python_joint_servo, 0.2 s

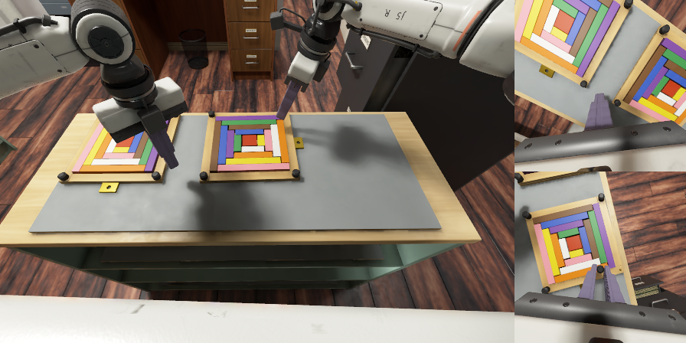R joints 95 15 -99 59 -75 73 -29, 606 -53 80, 8 24 -97, 94 -33 -1, 17. L joints 83 47 -79 109 87 -97 -77, 432 199 81, 0 0 -100, 65 -76 0, 0. Torso joints 303. Base. Head 2 55. Camera 142 2 461, 58 2 -82, 3 -100 0
right.servo_j([1.649, 0.268, -1.720, 1.024, -1.305, 1.278, -0.511])
right.gripper.move(0.017)
left.servo_j([1.447, 0.813, -1.377, 1.909, 1.526, -1.698, -1.345])
left.gripper.move(0.000)
torso.move(0.303)
base.move(0.000, 0.000, 0.000)
head.move(0.029, 0.958)

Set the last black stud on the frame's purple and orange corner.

right.servo_j([1.602, 0.150, -1.701, 0.710, -1.291, 1.309, -0.704])
right.gripper.move(0.000)
left.servo_j([1.446, 0.813, -1.377, 1.908, 1.527, -1.698, -1.346])
